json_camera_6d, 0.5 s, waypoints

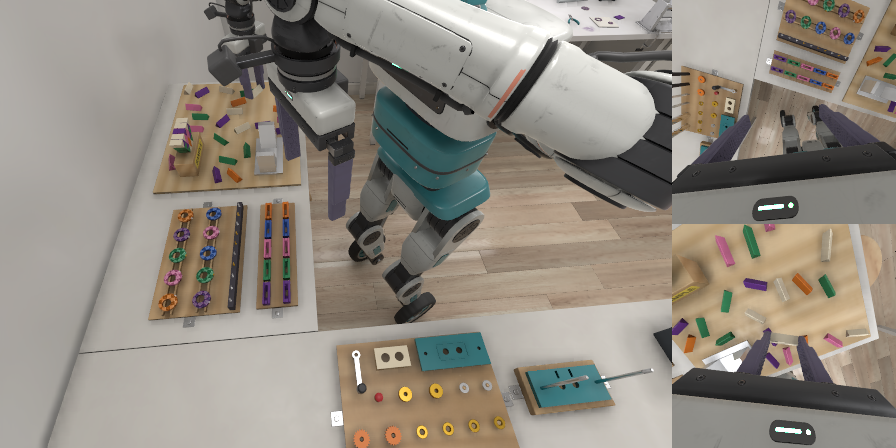R -244 -405 957, -3 56 83, 45 -73 51, 50. L -35 -68 485, -2 56 83, -52 -72 47, 128. Base. Camera 1532, 2 -56 -83
{"right": {"position": [-0.244, -0.405, 0.957], "rotation": [-0.891, -0.389, 0.232, 0.452, -0.730, 0.512], "gripper": 0.050}, "left": {"position": [-0.035, -0.068, 0.485], "rotation": [-0.857, 0.416, -0.305, -0.515, -0.715, 0.472], "gripper": 0.128}, "base": [0.000, 0.000, 0.000]}

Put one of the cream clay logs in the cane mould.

{"right": {"position": [-0.224, -0.360, 0.894], "rotation": [-0.678, -0.617, 0.399, 0.734, -0.552, 0.396], "gripper": 0.047}, "left": {"position": [-0.035, -0.068, 0.485], "rotation": [-0.857, 0.416, -0.306, -0.515, -0.715, 0.472], "gripper": 0.128}, "base": [0.000, 0.000, 0.000]}
